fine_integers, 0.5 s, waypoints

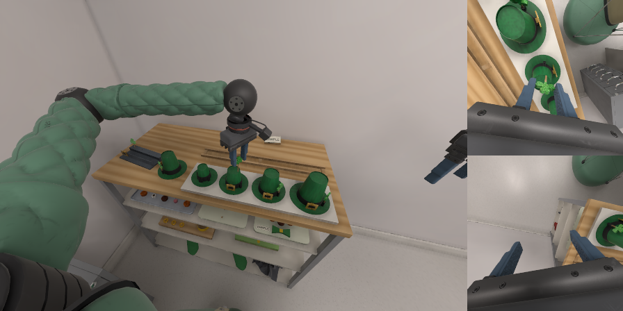R 551 -455 216, 0 0 -100, -42 91 0, 89. L 534 101 169, 0 0 -100, -82 57 0, 35. Base. Head 14 39. Camera 143 17 518, 74 19 -64, 25 -97 0
55124,-45522,21556,6791,-30646,-20,8921,53350,10058,16922,-14564,27789,-28,3479,0,0,0,2488,6869

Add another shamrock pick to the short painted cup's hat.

55117,-45446,21594,6641,-30646,-15,8921,53147,9031,11401,-14958,27572,5,3154,5,-11,-5,2507,6877
